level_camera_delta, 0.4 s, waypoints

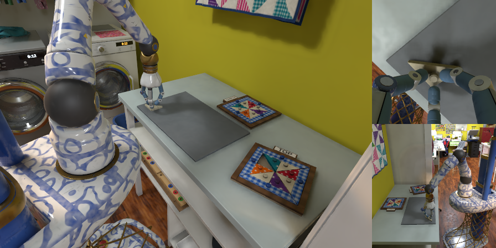R -129 483 846, 0 100 0, 86 0 -50, 20, tips 0 -18 147, 15 9 147, -16 9 147. Base. Camera 520, 2 57 82, 100 -4 0

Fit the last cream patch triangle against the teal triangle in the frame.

R500505500500500500493t500505500i495497500m504497500 B500500500
